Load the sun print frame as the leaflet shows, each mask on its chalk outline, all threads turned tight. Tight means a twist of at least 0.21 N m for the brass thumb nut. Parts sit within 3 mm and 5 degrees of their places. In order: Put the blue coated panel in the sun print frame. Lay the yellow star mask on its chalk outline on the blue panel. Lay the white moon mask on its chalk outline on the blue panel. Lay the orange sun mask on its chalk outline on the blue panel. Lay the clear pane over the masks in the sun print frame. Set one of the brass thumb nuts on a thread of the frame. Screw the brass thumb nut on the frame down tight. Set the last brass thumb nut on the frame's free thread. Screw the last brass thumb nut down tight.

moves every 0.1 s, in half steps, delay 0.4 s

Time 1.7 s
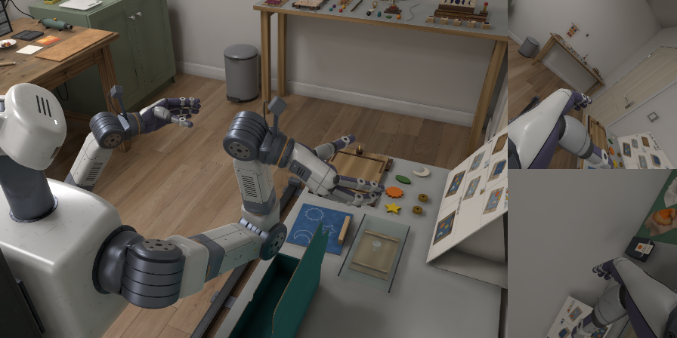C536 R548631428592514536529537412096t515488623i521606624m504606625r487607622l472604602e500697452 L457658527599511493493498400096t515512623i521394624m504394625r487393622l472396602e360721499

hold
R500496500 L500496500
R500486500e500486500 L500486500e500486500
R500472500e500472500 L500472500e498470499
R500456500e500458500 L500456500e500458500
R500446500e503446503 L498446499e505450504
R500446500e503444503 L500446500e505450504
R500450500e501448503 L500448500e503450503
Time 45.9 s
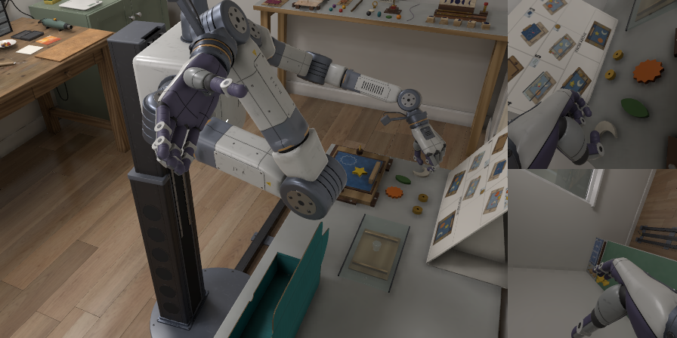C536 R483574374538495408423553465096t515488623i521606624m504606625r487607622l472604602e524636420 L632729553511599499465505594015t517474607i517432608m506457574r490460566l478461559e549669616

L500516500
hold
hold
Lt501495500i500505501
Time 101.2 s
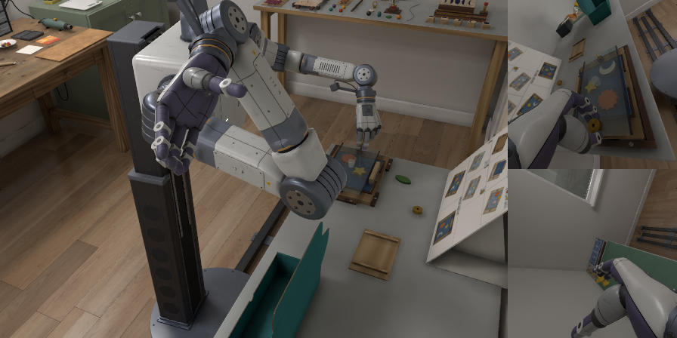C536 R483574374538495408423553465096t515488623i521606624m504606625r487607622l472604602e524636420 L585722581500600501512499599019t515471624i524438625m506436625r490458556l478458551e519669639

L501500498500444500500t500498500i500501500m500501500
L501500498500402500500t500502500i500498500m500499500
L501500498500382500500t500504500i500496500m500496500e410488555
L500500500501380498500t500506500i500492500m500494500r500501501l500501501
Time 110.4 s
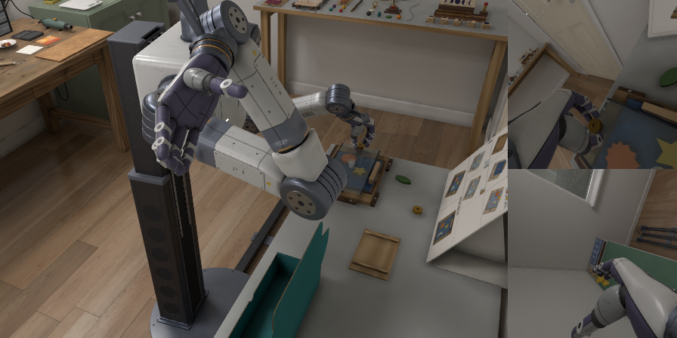C536 R483575373538495408423553465096t515488623i521606624m504606625r487607622l472604602e524636420 L586722581500600500418500443025t515473624i524434625m506433625r490460566l479461559e495705601

L499500502500536500500t501484496i499505498m499507498r500500497l501500497
L499500502500574500500t501486496e475460591
L498500504500600500500t500486496i499506499r500500497
L499500502499608502500t499485495i499507498m500507497r500500497l501500498
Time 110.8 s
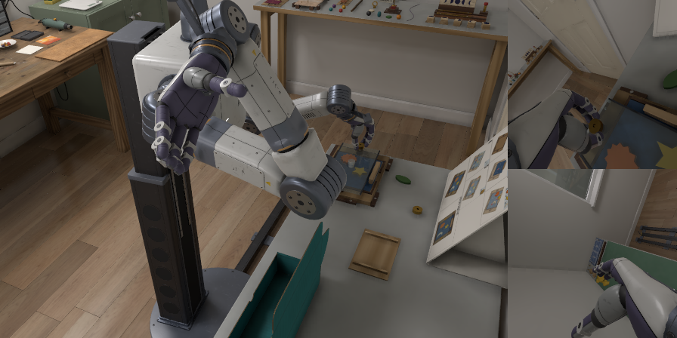C536 R483574374538495408423553465096t515488623i521606624m504606625r487607622l472604602e524636420 L586722581500600501419501442022t515473625i524437626m507434625r490460566l479461559e496705601

L501500503499608502500t499483495i499508498m500508497r500500497l500500498
L501500503500606500500t499483495i499509497r500500497l500500498
L501500503498606499500t499482494r500500497l500500498e536398595
L501500503497608501500l500499498e553404574
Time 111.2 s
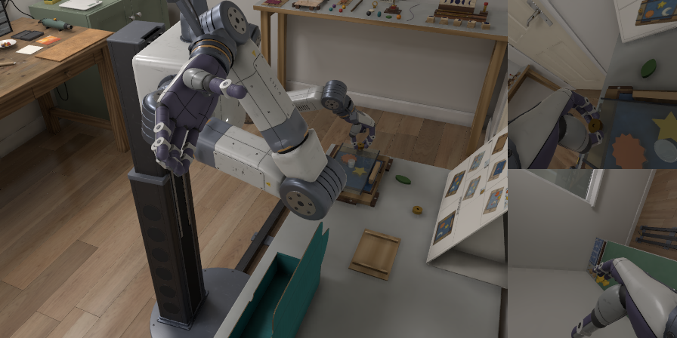C536 R483574374538495408423553465096t515488623i521606624m504606625r487607622l472604602e524636420 L585722581500600501402500479019t517471624i524437625m506436625r490460563l479461557e492699615

L502500501497608501500r500499498l500499498
L504500502498606499500e571446521
L504500502498606499500
L502500501499608502500t498483495r499499498l500499499
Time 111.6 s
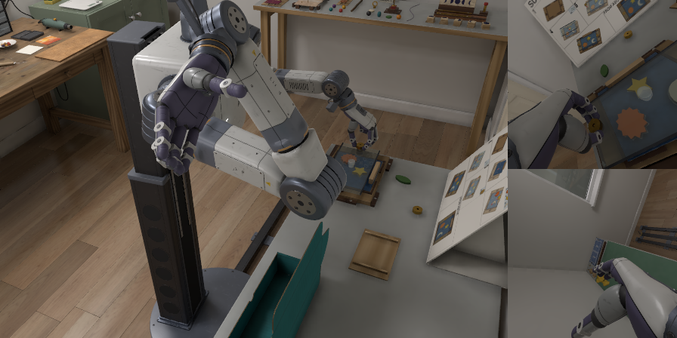C536 R483574374538495408423553465096t515488623i521606624m504606625r487607622l472604602e524636420 L585722581500600502413499550018t517470624i524437625m506436625r491460560l479461554e496680637

L502500501499608502500
L503500499499608502500
L503500499500608500500t499482494i499507498r500498499l500499499
L503498499500602500500
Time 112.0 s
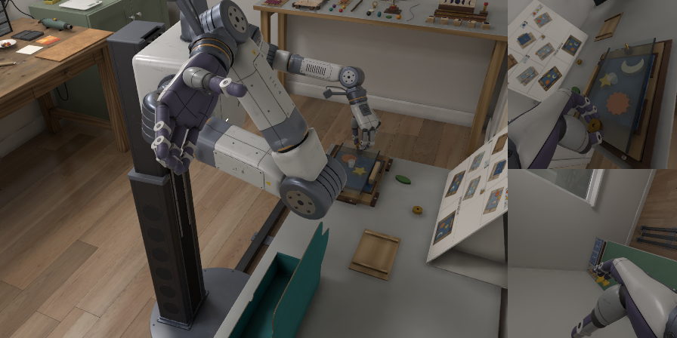C536 R483574374538495408423553465096t515488623i521606624m504606625r487607622l472604602e524636420 L585722581500600501469499595018t516470624i524438625m506436625r491460558l479460552e509668643

L503498499499570502500
L503498499499528502500t499486496i499506499m500506498
L501500498500468500500t499495499i499502499m500503499
L501500498501418498500t500501500i500499500m500499500r500501500
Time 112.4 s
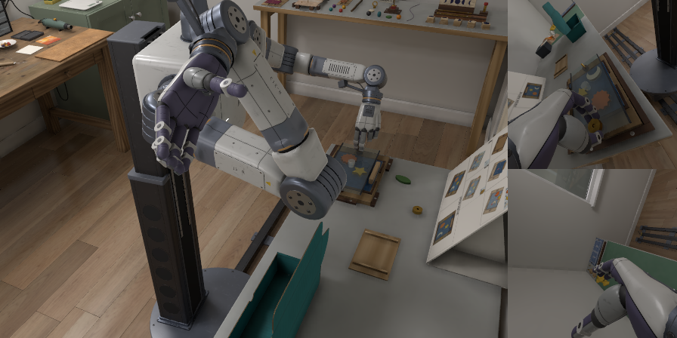C536 R483574374538495408423553465096t515488623i521606624m504606625r487607622l472604602e524636420 L585722582500600501540499591019t516470624i524438625m506436625r490459556l478459551e526670635

L501500498501386498500t500503500i500497500m500497500e414490555
L501500498498378499500t500505500i500495500m500495500
L500500500498378499500t500506500i500493500m500494500r500502503l501502502
L501498498498380499500i499494500m500496500r500501506l500501502e408502529
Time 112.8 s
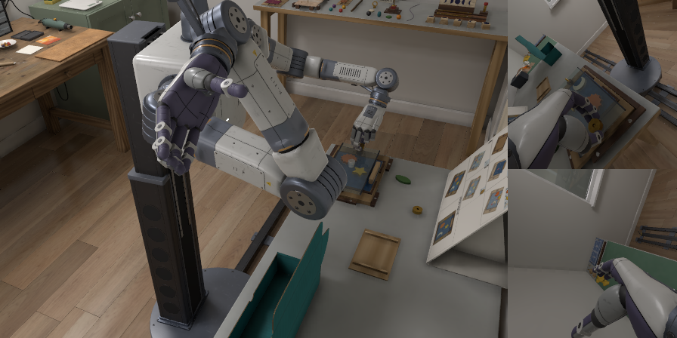C536 R483574374538495408423553465096t515488623i521606624m504606625r487607622l472604602e524636420 L585722582500600501560500580019t516471624i524437625m506435625r490457556l478458551e530670632

L499498497499384497500t500502500r500501505l501502506e401562483
L499500497501382498500i500499500l500501503e402600448
L499500502501380498500r500500502
L502500501501380498500r500500502l500501503e444600411
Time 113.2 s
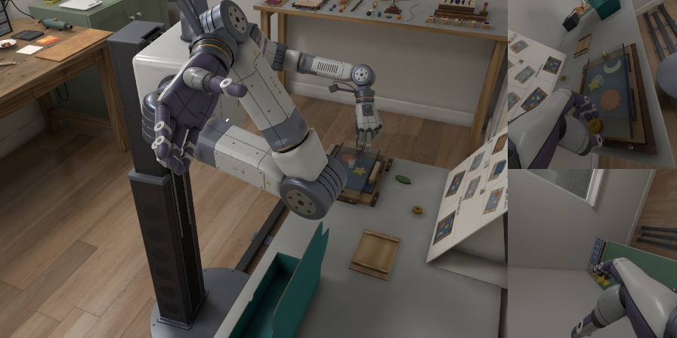C536 R483574374538495408423553465096t515488623i521606624m504606625r487607622l472604602e524636420 L585722581499600501483499599029t515476624i524432625m506430625r490459556l478458551e513667642

L502500501501380498500l501501503
L501502498502378501500t500496500i500503500m500504500r500500504l501500504
L501500498502376501500t500495500i500505500m500505500
L502500496502378501500t500495500m500505500
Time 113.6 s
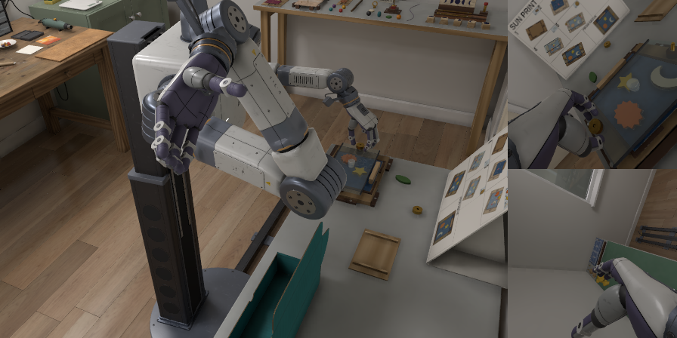C536 R483574374538495408423553465096t515488623i521606624m504606625r487607622l472604602e524636420 L585722581500600500417499556034t515478624i524428625m506429625r490460562l478460556e495682636

L500498496502414501500t500496500i500505500m500505500
L500500496502460501500t500501500i500505500m500505500
Li500505500m500505500
Lt500498500i499501500m500502500
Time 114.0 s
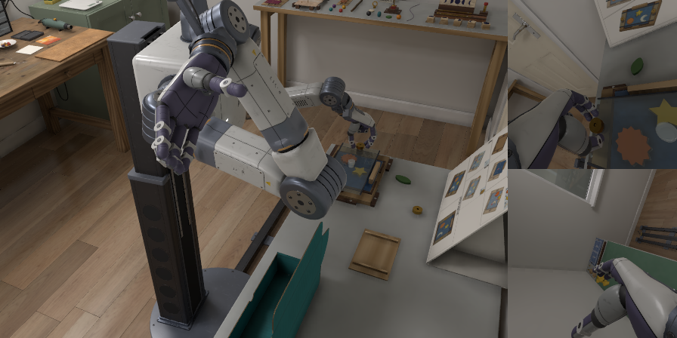C536 R483574374538495408423553465096t515488623i521606624m504606625r487607622l472604602e524636420 L585722582500600500403500477029t515475624i524431625m506431625r490460566l479461559e491701612

Lt501490498i499503499m500504498r500500498l500500499
L499500497502518501500t501483496i498506498m500506497r500500497l500500497
L501502498500560500500t501485496i499507498
L500500500499598502500t501488497r500500497l501500497
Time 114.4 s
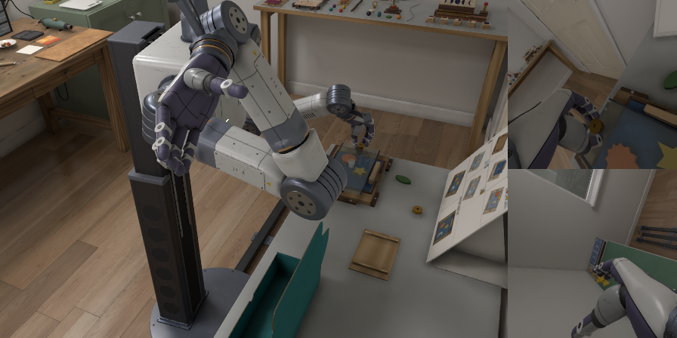C536 R483574374538495408423553465096t515488623i521606624m504606625r487607622l472604602e524636420 L586722582501600500419501442023t515474625i524436626m506436626r490460566l479461560e495706599

L500500500499618502500t502487496r500500497l501499497
L500500500500620500500t501486496i499508498m499508497
L498500499498622499500t501484495i499509497r500500497l500500498
L500500500497620501500t501483495m500509496r500500497l500500498
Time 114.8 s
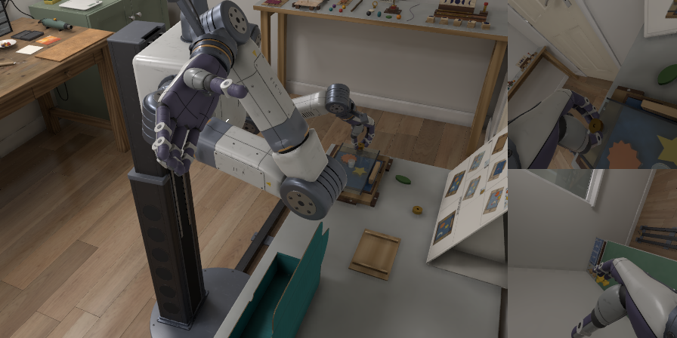C536 R483575373538495408423553465096t515488623i521606624m504606625r487607622l472604602e524636420 L586722581500600501410500455020t515471624i523436625m506437625r490460564l479461558e493704604

L500500500497618501500l500500498e563398583
L500500500499616502500r500499497l500499498e574424546
L500500500499620502500
L500500500499620502500e593476491
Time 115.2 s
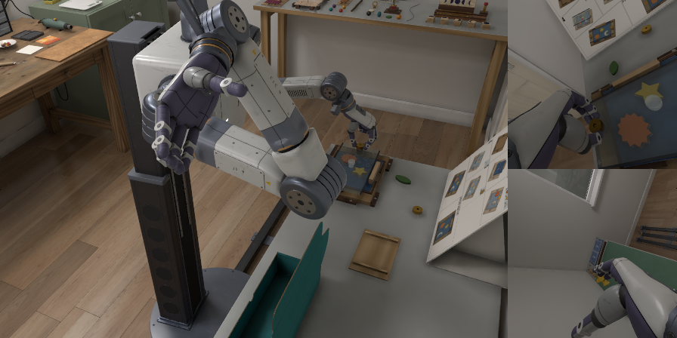C536 R483574374538495408423553465096t515488623i521606624m504606625r487607622l472604602e524636420 L585722581500600501406499535019t515471624i524437625m506437625r490460561l479460555e493688630

L500500500497620501500r499499499l500499499
L500500500497624501500
L500500500497624501500
L500498500500608500500t500483495r500498499
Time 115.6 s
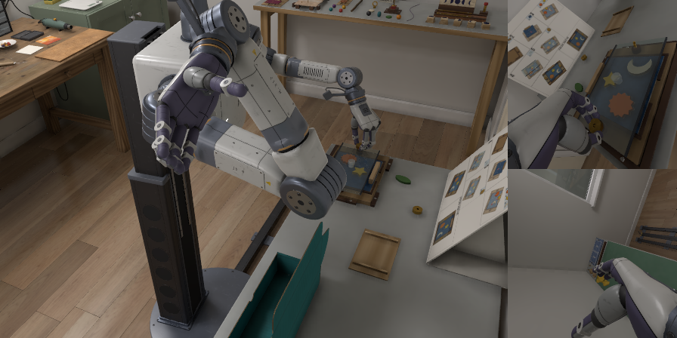C536 R483574374538495408423553465096t515488623i521606624m504606625r487607622l472604602e524636420 L585722581500600502461498592019t515471624i525437625m506437625r491459557l479459552e507671642

L500498500500566500500
L500498500500512500500t500489497i498505498m500505498r500499500
L499500502500448500500t500497500i500501500m500501500r500501500
L499500502501404498500t500502500i500499500m500499500
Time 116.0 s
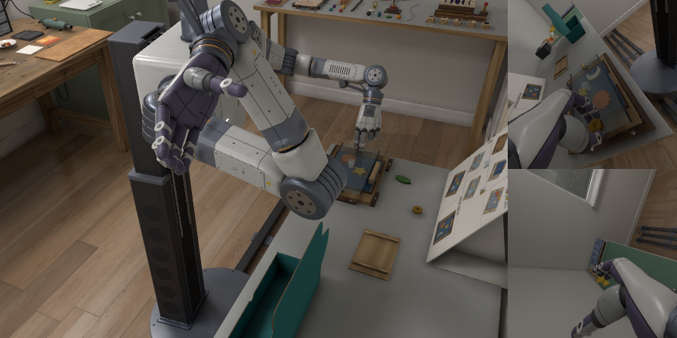C536 R483574374538495408423553465096t515488623i521606624m504606625r487607622l472604602e524636420 L586722581500600500543500590019t516471624i525437625m506437625r490458556l478458551e526671634

L500498500500382500500t500504500i500497500m500497500r500501500e407490557
L500500500500380500500t501506500i500494500m500494500r500501501l500500501
L500500500500380500500t501506500i499493500m500493500r500501504l501502503
L500500500501380498500t500503500i499495500m500495500l501503503e406510522
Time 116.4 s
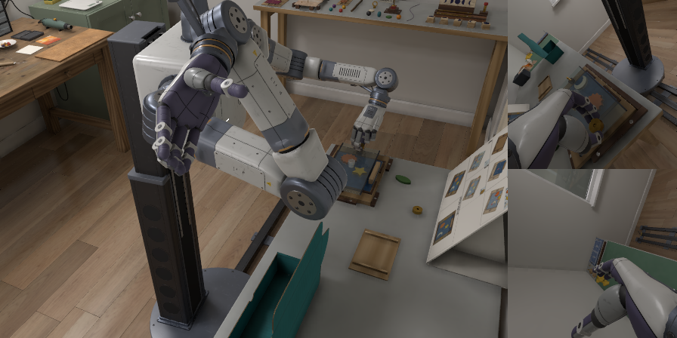C536 R483574374538495408423553465096t515488623i521606624m504606625r487607622l472604602e524636420 L586722581500600500556500583020t515471624i525436625m506436625r490457556l478458551e529671632

L499498497499382497500i499498500m500498500r500501507l500501504e404552486
L499498497499384497500l500501502e411580459
L500498500499380497500l500500502
L502500501502378496500r500500502l500500502e445602410
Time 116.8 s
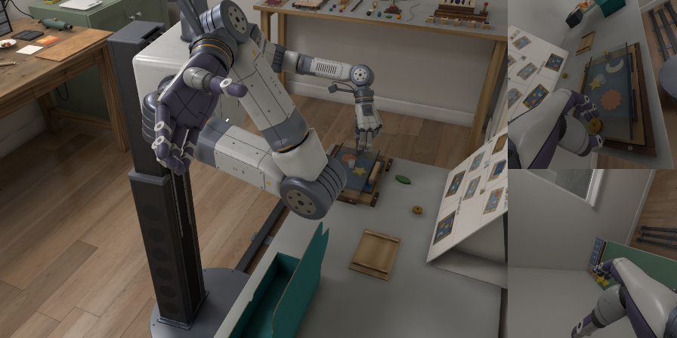C536 R483574374538495408423553465096t515488623i521606624m504606625r487607622l472604602e524636420 L585722582499600501479499598031t516477624i525431625m506430625r490459557l478459552e512669642

L502500501502376496500r500500502l500500502
L503498499501376498500t500495500i500504500m500505500l500500503
L501498498501376498500
L501496498503384499500i500505500m500505500
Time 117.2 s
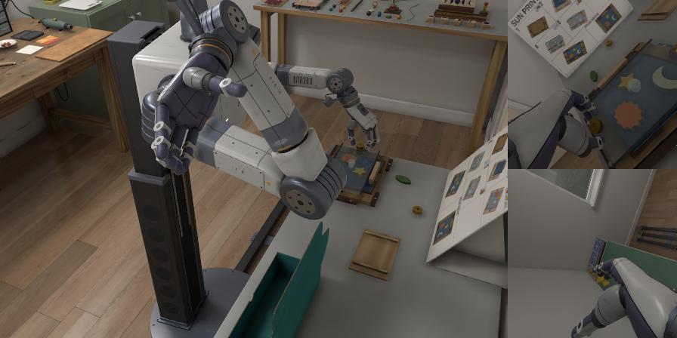C536 R483574374538495408423553465096t515488623i521606624m504606625r487607622l472604602e524636420 L585722581499600500416499554034t515478624i524429625m506428625r490460564l478461556e496681636

L501496498503424499500t500496500i500505500m500505500
L501498498502466501500t500496500m500505500
Lt500501500i500505500m500505500
Li500502500m500500499
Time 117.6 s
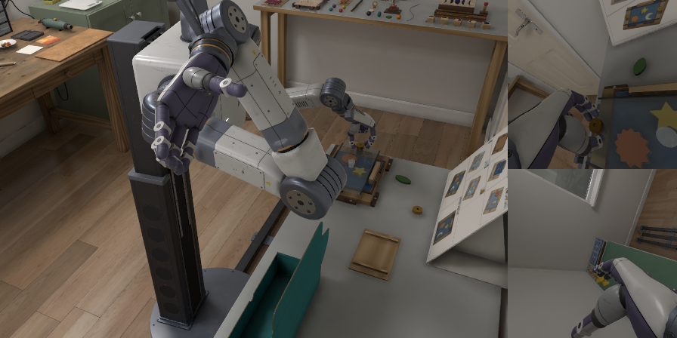C536 R483574374538495408423553465096t515488623i521606624m504606625r487607622l472604602e524636420 L585722582500600500404500473028t515475624i524431625m506432625r490460566l478461559e492701611

L500500500500500500500t501492498i499503499m500503498r500500499l501500499
L500502500500524500500t501484496i499505498m499506497r500500497l501500497
L500502500500568500500i499506498e473466584
L499500502500604500500t501487497r500500497
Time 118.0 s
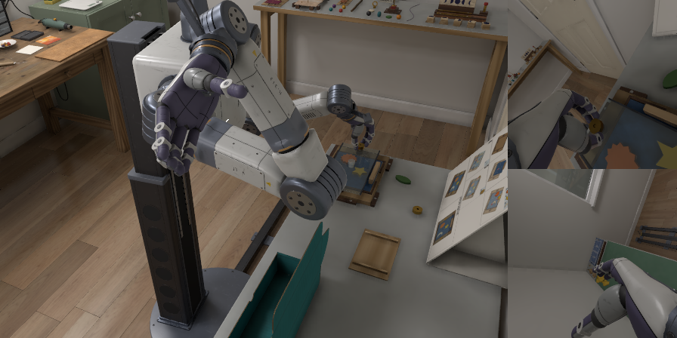C536 R483574374538495408423553465096t515488623i521606624m504606625r487607622l472604602e524636420 L586722581500600500419500442022t515473625i524436625m507436626r490460566l478461559e496706600

L499500502500618500500t501486496i499507498m500506498r500500497l501500498
L500500500498622499500t501485496i499508498m500507498l501499498
L500500500497624501500t500483495i499509497r500500497l500500498
L500500500497622501500m500508497r500500497l500500498e548388603
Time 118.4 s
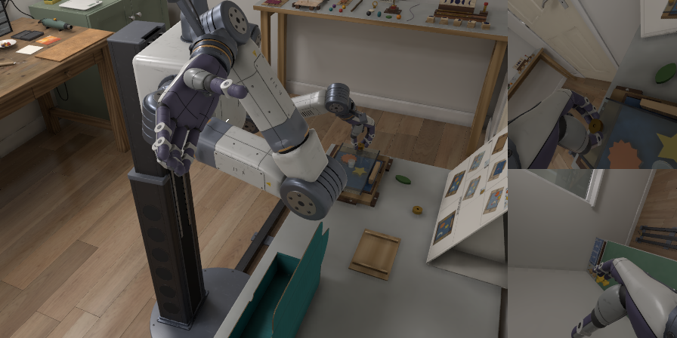C536 R483575373538495408423553465096t515488623i521606624m504606625r487607622l472604602e524636420 L586722581500600501409500459020t515472624i524437625m506437625r490460564l479461557e494703606

L500500500497616501500l500500498
L500500500498616499500i498509497r500499497l500499498e575430538
L500500500500618500500e584460507
L500500500499622502500
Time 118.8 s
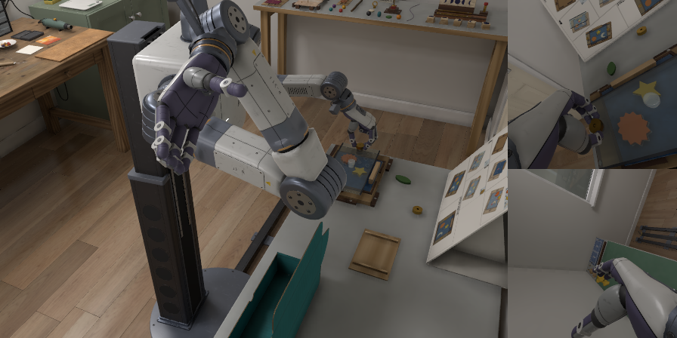C536 R483574374538495408423553465096t515488623i521606624m504606625r487607622l472604602e524636420 L585722581500600501408499539019t516471624i524436625m506437625r490460561l479460555e494685633

L500500500499624502500t501483495r499499499l500499499
L500500500497622501500
L500500500499622502500
L500498500500600500500r500498499
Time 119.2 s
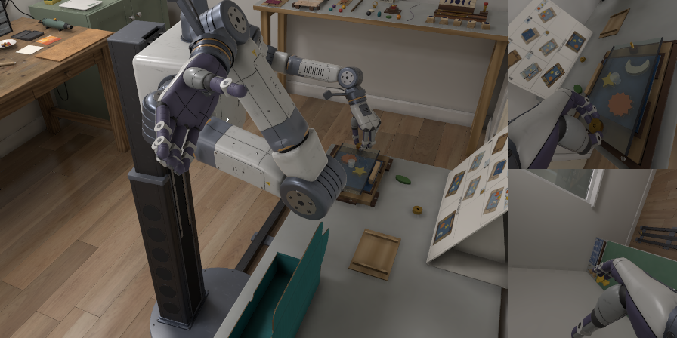C536 R483574374538495408423553465096t515488623i521606624m504606625r487607622l472604602e524636420 L585722581500600501464499593019t515471624i524437625m506437625r491459557l479460552e508670642

L500498500500556500500
L500500500500498500500t500490498i499505499m500504499r500499500
L499500502500438500500t499499500i500501500m500501500r500501500
L499500502500398500500t500502500i500498500m500498500
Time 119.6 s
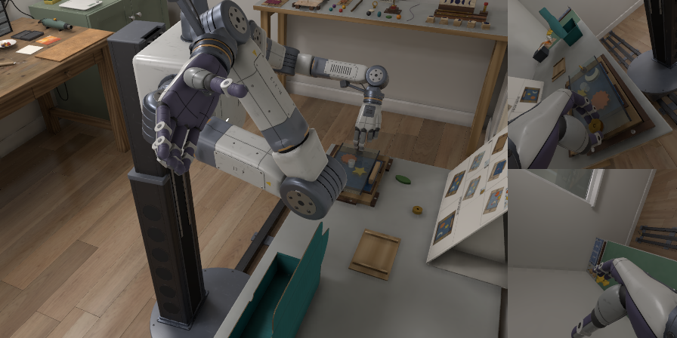C536 R483574374538495408423553465096t515488623i521606624m504606625r487607622l472604602e524636420 L585722581500600500546500589019t515471624i523437625m506438625r490459557l478459552e527670634

L500500500500382500500t500504500i500496500m500496500r500501500e410488555
L500500500500378500500t501505500i500493500m500493500r500501502l500501501
L500500500501378498500m500493500r500501504e406492539
L501498498499378497500m500495500l500502505e402526511
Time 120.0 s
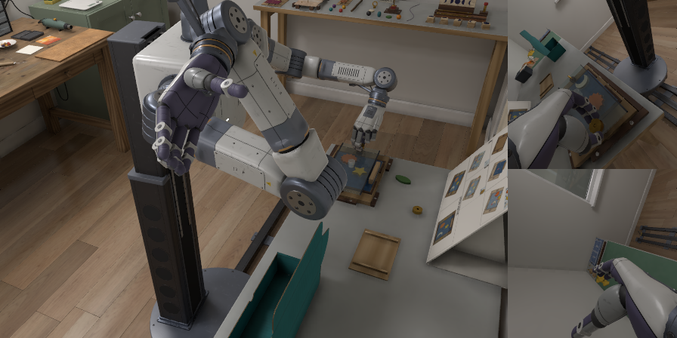C536 R483574374538495408423553465096t515488623i521606624m504606625r487607622l472604602e524636420 L585722581500600500553500585021t515472624i523436625m506437625r490458556l478459551e529671633

L501498498499382497500m500498500r500501506l500501504e407558483
L500498500499380497500e416580456
L500498500501380498500r500500504l501500502
L502498501501378498500r500500502e451604404
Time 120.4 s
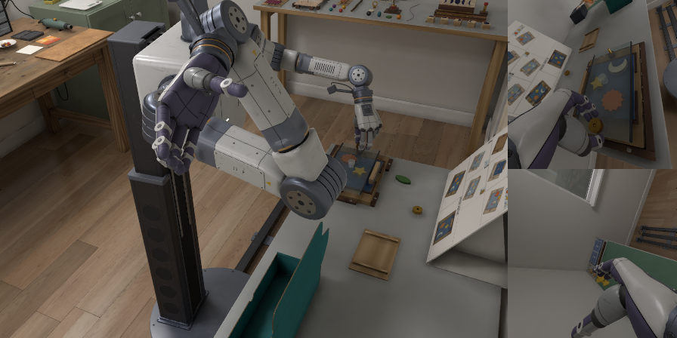C536 R483574374538495408423553465096t515488623i521606624m504606625r487607622l472604602e524636420 L585723581499600501474499596032t515477625i524430625m506430625r490459558l478459552e511668642

L503498499501376498500r500500502l501500502
L503498499503376499500t500494500i500505500m500505500l500500503
L501498498503378499500
L501498498503394499500m500505500
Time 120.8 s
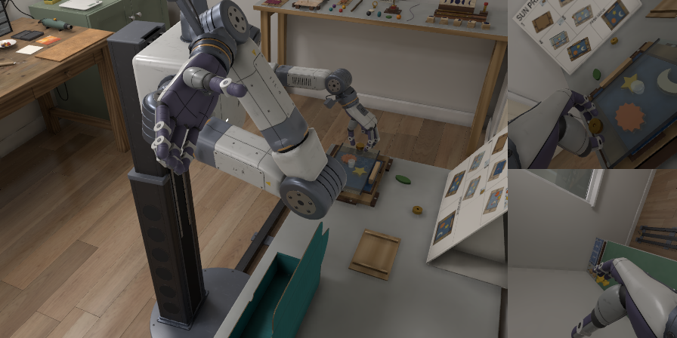C536 R483574374538495408423553465096t515488623i521606624m504606625r487607622l472604602e524636420 L585722581499600500412499548034t515478625i524429625m506428625r490460564l478460556e495682636

L499498497503436499500t500495500i500505500m500505500
Lt500500499i500505500m500505500
L499500502t500501500i500505500m500505500
Lt500497499i500501499m500501499
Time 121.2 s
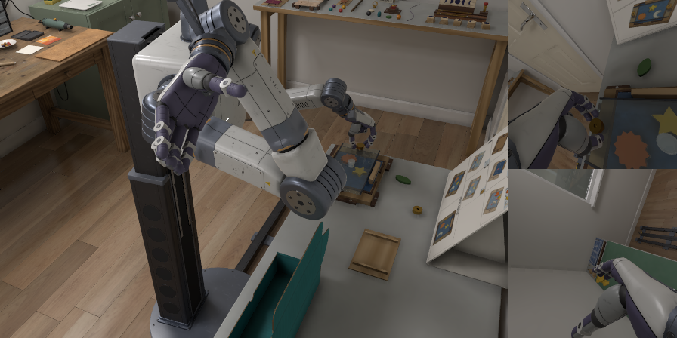C536 R483574374538495408423553465096t515488623i521606624m504606625r487607622l472604602e524636420 L586722581499600499406499467027t515474625i524432625m506432625r490460566l479461559e493701611

L500502500500502500500t501488498i499503499m500503498r500500499l500500498
L500502500500536500500t501481495i499506498m500506497r500500497
L499500502500580500500t502480494i499508498m500509497l501500497
L500500504500612500500r500500497
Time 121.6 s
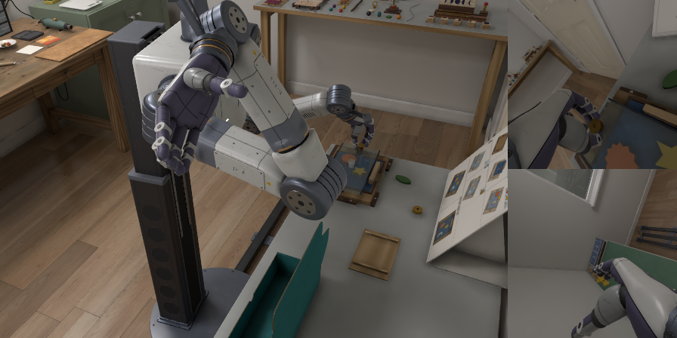C536 R483574374538495408423553465096t515488623i521606624m504606625r487607622l472604602e524636420 L586722581500600500418500442022t515473624i524436626m506435626r490460566l479461560e496705601

L501500503500622500500t501482494i499508497r500500497l501499497
L502500501499622502500r500500497
L502500501499622502500t499482494r500500497l500500498
L502500501497618501500i498508498r500500497l500500498e554386594
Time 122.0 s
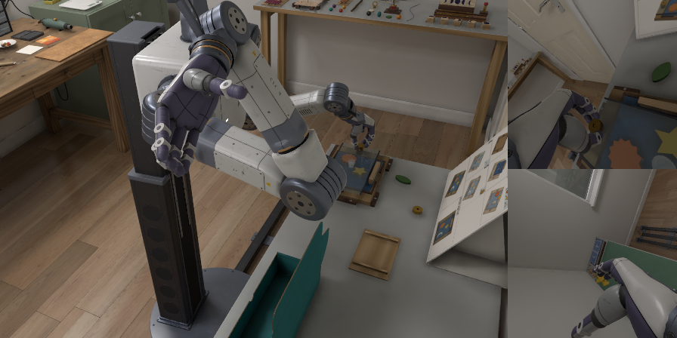C536 R483575373538495408423553465096t515488623i521606624m504606625r487607622l472604602e524636420 L585722581500600501407500463019t516470624i524437625m506436625r490460563l479461558e493702609

L502500501496614498500
L502500501498612499500r500499498l500499498e573440528
L502500501498614499500
L502500501499618502500
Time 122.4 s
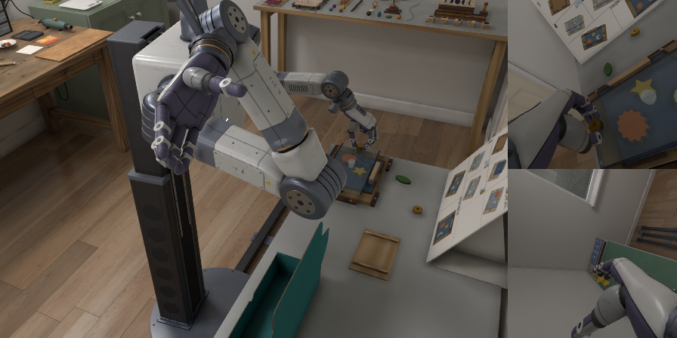C536 R483574374538495408423553465096t515488623i521606624m504606625r487607622l472604602e524636420 L585722581499600502410498545019t517470624i524437625m506436625r490460560l479460555e495682635

L502500501499622502500r499499499l500499498
L503500499499622502500
L503500499499622502500
L501498498499600502500t498482494r500499499
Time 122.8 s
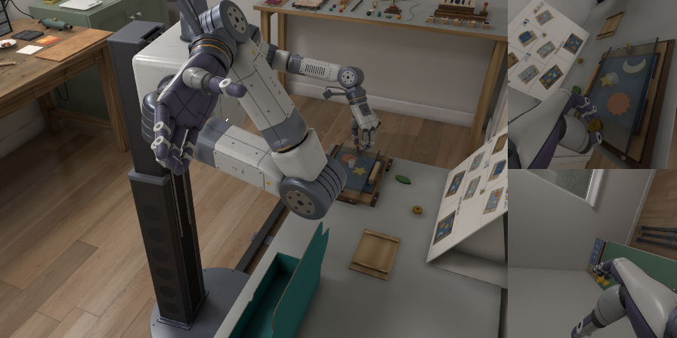C536 R483574374538495408423553465096t515488623i521606624m504606625r487607622l472604602e524636420 L585722581500600501467499594019t516470624i524437625m506436625r491459558l479459553e509668643

L501498498499554502500
L501500498500492500500t499491498i499504499m500504499
L501500498500434500500t501500500i500501500m500501500r500501501
L501500498500396500500t501502500i500498500m500498500e425492551
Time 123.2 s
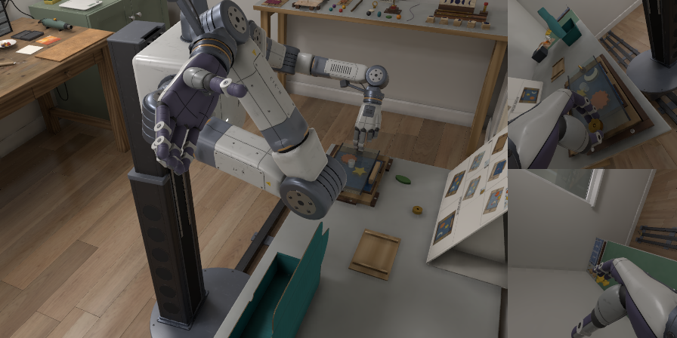C536 R483574374538495408423553465096t515488623i521606624m504606625r487607622l472604602e524636420 L585722582501600501547499588019t516470624i524437625m506436625r490459557l478458551e527670634

L500500500500382500500t501504500i500496500m500496500
L500500500501382498500t500506500i500493500m500493500r500501502l500501501
L500498500501382498500i500493500r500502503l500501503e412484539
L499498497499384497500t499503500r500501506l501502506e405534504
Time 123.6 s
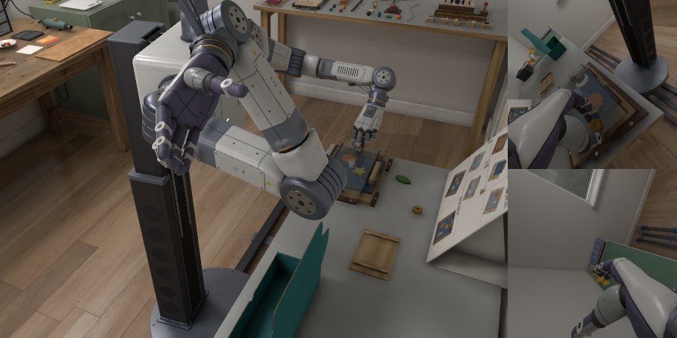C536 R483574374538495408423553465096t515488623i521606624m504606625r487607622l472604602e524636420 L585722581500600501551500586020t516471624i524437625m506435626r490458556l478458551e528670633

L499500497499384497500i500499500m500500499r500500504e401586463
L500502500499384497500r500500503l500501502e411604439
L502502501501380498500r500500502l500500502e430606419
L502500501501378498500r500500502
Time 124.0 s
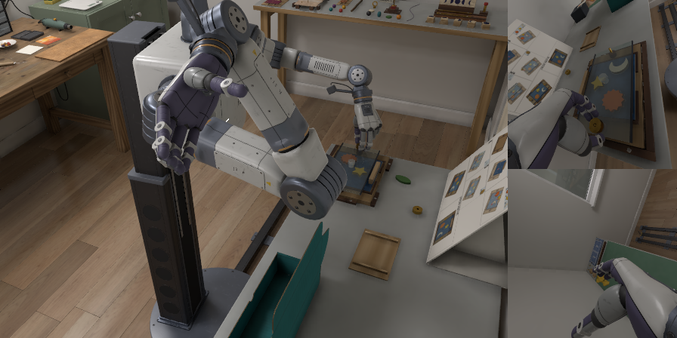C536 R483574374538495408423553465096t515488623i521606624m504606625r487607622l472604602e524636420 L585722581499600501473498596032t516477624i524430625m506429626r490460558l478459552e511666643

L503498499503378499500r500500502
L501500498502378501500t500495500i500505500m500504500r500499502l500500502
L501500498502376501500
L499500497502394501500t500495500i500505500m500504500
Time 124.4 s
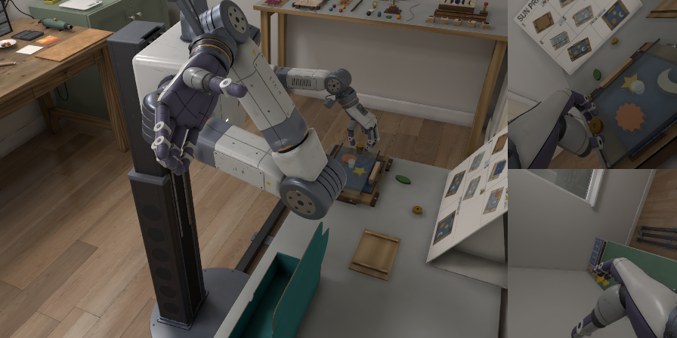C536 R483574374538495408423553465096t515488623i521606624m504606625r487607622l472604602e524636420 L585722581500600500412500548034t515478624i524429625m506429625r490461563l478461556e494684634

L500500496502438501500t499500500i500505500m500504500
L500500496502478501500t500501500i500505500m500504501
Li500506500m500504501
Lt500497499i500502499m500500499
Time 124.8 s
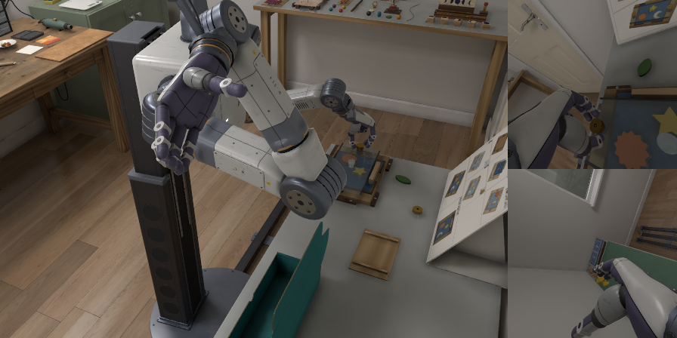C536 R483574374538495408423553465096t515488623i521606624m504606625r487607622l472604602e524636420 L586722582500600499406500467028t515475624i524432625m506432625r490460566l478460559e492702609

Lt501489498i499504498m500503498r500500498l501500499
L499500497502502501500t501483496i498507497m500506497r500500497l501500497
L500500500500532500500t501482495i498509497m500508497
L500500500500572500500t501488497i499508498m500507498r500500497
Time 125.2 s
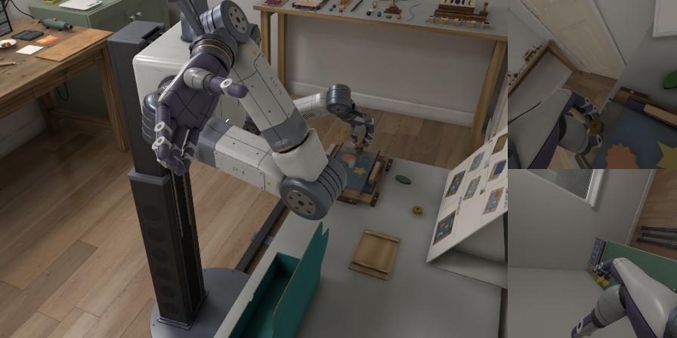C536 R483574374538495408423553465096t515488623i521606624m504606625r487607622l472604602e524636420 L586722581500600500419500442024t515475624i524437626m506435626r490460566l478460559e495706600

L499500502500598500500r500500497l500500498
L499500502500606500500t501486496i499508498m499507497l500500498
L500500500499606502500t501484495i498509497m499508497r500500497l500499498
L500500500499606502500t500483495l501499498
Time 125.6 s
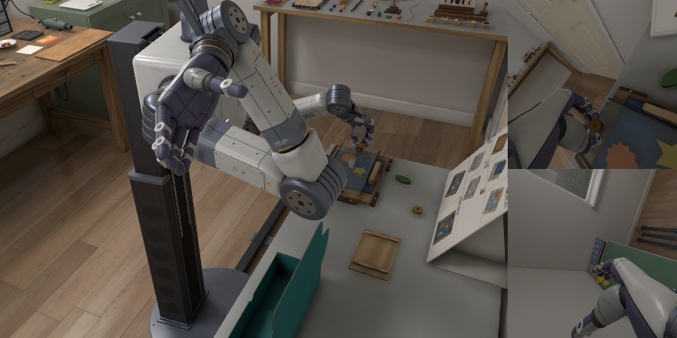C536 R483574374538495408423553465096t515488623i521606624m504606625r487607622l472604602e524636420 L586722581500600501415500448020t515471624i524437625m506435625r490460563l479460557e495705602

L500500500497606501500i498510497r500499497l500499498
L500500500498608499500l500499498e551404580
L501500503498608499500e562420554
L502500501498606499500i499509497r499499498l500499498
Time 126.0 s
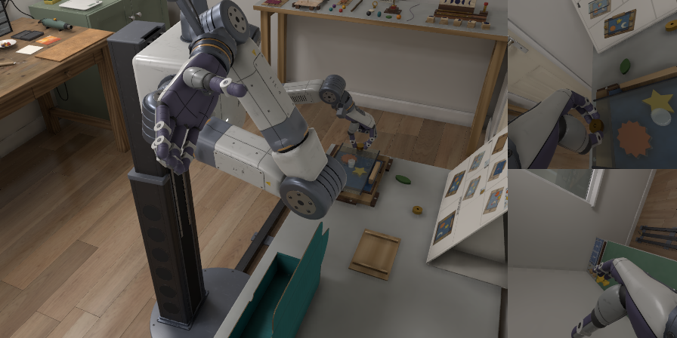C536 R483574374538495408423553465096t515488623i521606624m504606625r487607622l472604602e524636420 L585722581500600501401499514019t516471624i524437625m506436625r490460560l479460555e492693624

L502500501499606502500e578468505
L502500501499608502500
L502500501499608502500r500498499
L502500501499606502500
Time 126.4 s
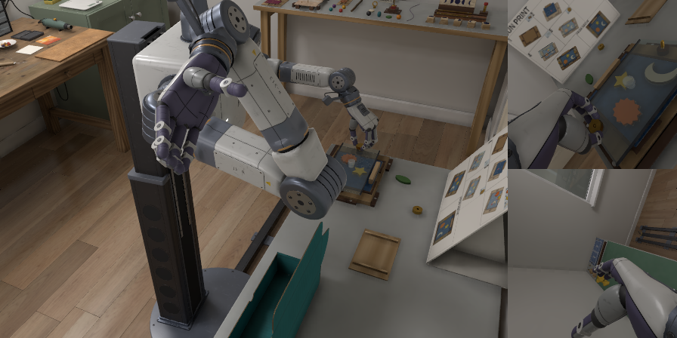C536 R483574374538495408423553465096t515488623i521606624m504606625r487607622l472604602e524636420 L585722581500600501436499577019t516471624i524438625m505436625r490459558l479459552e501675641

L500500500500606500500
L500498500500606500500
L502498501499576502500
Lt499486496i498507498m500507498
